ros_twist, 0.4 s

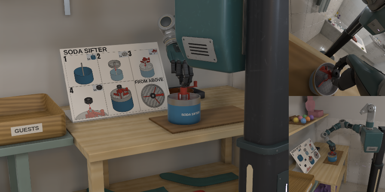R 426 -204 154, 0 0 -100, -95 32 0, 20, tips 15 30 124, 23 65 124, 6 65 124, -10 43 56, -22 41 51. Base. Camera -696 827 466, 77 -59 -23, -61 -79 -3

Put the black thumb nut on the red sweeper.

twist: {linear: {x: -0.002, y: -0.003, z: 0.000}, angular: {x: 0.00, y: 0.01, z: -2.16}}
gripper: {position: 0.006}
thumb: {thumb_x: 0.000, thumb_y: 0.000, thumb_z: 0.000}
index: {index_x: 0.000, index_y: 0.000, index_z: 0.000}
middle: {middle_x: 0.000, middle_y: 0.000, middle_z: 0.000}
ring: {ring_x: 0.000, ring_y: 0.000, ring_z: 0.000}
little: {little_x: 0.000, little_y: 0.000, little_z: 0.000}
cmd_vel: {linear: {x: 0.000, y: 0.000}, angular: {z: 0.000}}
